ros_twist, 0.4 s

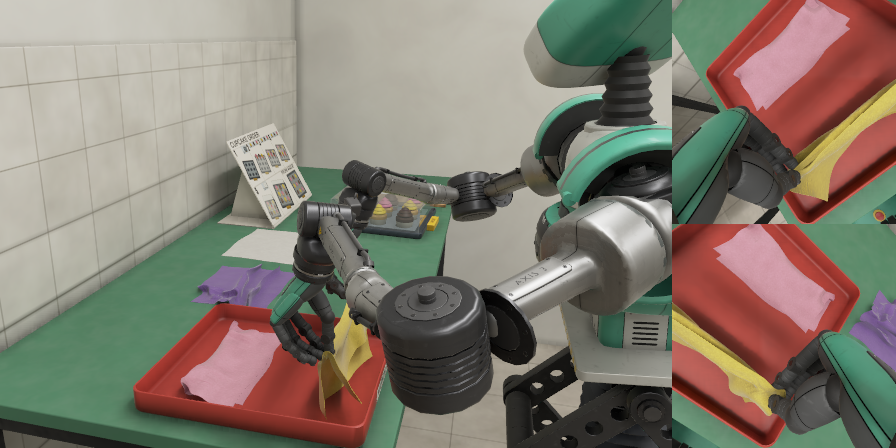R 435 -92 121, -40 3 -91, 91 11 -40, 0, tips 16 31 123, 21 44 123, 4 43 123, -12 47 122, -28 88 110. L 436 107 120, -40 -1 -92, -91 13 40, 0, tips 17 -31 123, 21 -45 124, 5 -42 123, -12 -47 122, -28 -49 110. Base. Camera 216 901 585, 23 -93 -30, -97 -25 2

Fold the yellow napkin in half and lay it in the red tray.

right_twist: {linear: {x: -0.018, y: -0.002, z: 0.026}, angular: {x: -0.01, y: 0.04, z: 0.03}}
right_gripper: {position: 0.000}
right_thumb: {thumb_x: 0.000, thumb_y: 0.000, thumb_z: 0.000}
right_index: {index_x: 0.000, index_y: 0.000, index_z: 0.000}
right_middle: {middle_x: 0.000, middle_y: 0.000, middle_z: 0.000}
right_ring: {ring_x: 0.000, ring_y: 0.000, ring_z: 0.000}
right_little: {little_x: 0.000, little_y: 0.000, little_z: 0.000}
left_twist: {linear: {x: -0.022, y: -0.001, z: 0.026}, angular: {x: 0.00, y: 0.07, z: 0.03}}
left_gripper: {position: 0.000}
left_thumb: {thumb_x: 0.000, thumb_y: 0.000, thumb_z: 0.000}
left_index: {index_x: 0.000, index_y: 0.000, index_z: 0.000}
left_middle: {middle_x: 0.000, middle_y: 0.000, middle_z: 0.000}
left_ring: {ring_x: 0.000, ring_y: 0.000, ring_z: 0.000}
left_little: {little_x: 0.000, little_y: 0.000, little_z: 0.000}
cmd_vel: {linear: {x: 0.000, y: 0.000}, angular: {z: 0.000}}
